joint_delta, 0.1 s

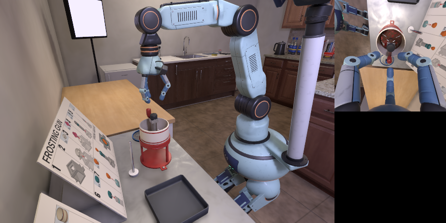R joints -10 5 81 -3 84 18, 438 66 277, 0 -1 -100, 99 -14 0, 44, tips 0 -34 147, 24 14 146, -24 14 146. Torso joints 190. Base. Camera 492 681 498, -16 -89 -42, -98 18 -2

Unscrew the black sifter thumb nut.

R503499502504496498483t500511497i489493495m511493495 B500500500
